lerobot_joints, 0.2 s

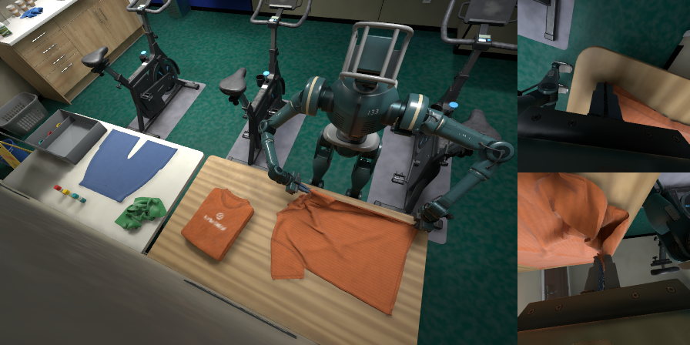R joints 21 45 -36 103 96 -73 -75, 373 -123 908, -14 77 -62, -98 -20 -3, 5. L joints 63 81 -103 104 -108 52 -53, 323 435 814, 1 1 -100, 99 12 1, 3. Torso joints 470. Base. Camera 953 26 2079, -43 -32 -85, -41 90 -13
{"right_j1.pos": 20.9, "right_j2.pos": 45.1, "right_j3.pos": -36.5, "right_j4.pos": 102.8, "right_j5.pos": 96.3, "right_j6.pos": -72.8, "right_j7.pos": -74.7, "right_grip.pos": 5, "left_j1.pos": 62.5, "left_j2.pos": 80.9, "left_j3.pos": -103.3, "left_j4.pos": 104.2, "left_j5.pos": -107.8, "left_j6.pos": 52.3, "left_j7.pos": -53.2, "left_grip.pos": 3, "t1.pos": 470.4, "forward.pos": 0.0, "left.pos": 0.0, "turn_left.pos": 0.0}

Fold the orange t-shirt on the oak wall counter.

{"right_j1.pos": 20.9, "right_j2.pos": 45.4, "right_j3.pos": -36.3, "right_j4.pos": 102.8, "right_j5.pos": 96.6, "right_j6.pos": -73.0, "right_j7.pos": -74.8, "right_grip.pos": 7, "left_j1.pos": 62.3, "left_j2.pos": 80.6, "left_j3.pos": -103.5, "left_j4.pos": 103.8, "left_j5.pos": -107.7, "left_j6.pos": 52.2, "left_j7.pos": -53.3, "left_grip.pos": 5, "t1.pos": 470.1, "forward.pos": -0.2, "left.pos": 0.0, "turn_left.pos": 0.0}
